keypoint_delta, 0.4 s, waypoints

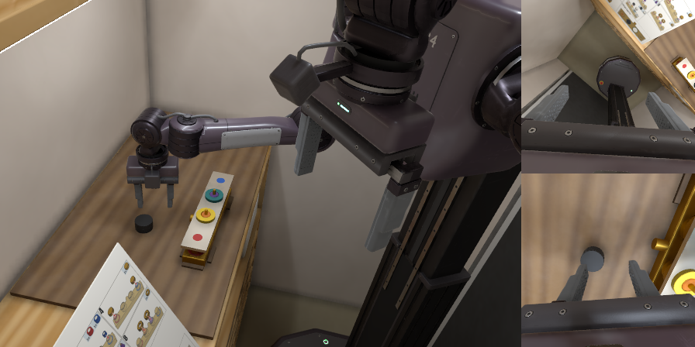R -171 717 787, 1 100 0, 99 -1 12, 57. L 109 277 334, 0 100 0, -49 0 87, 110. Base. Camera 809, 7 61 79, 99 -11 0

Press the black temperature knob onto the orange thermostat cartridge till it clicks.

R474527489499500497499501501 L501500500 B500500500
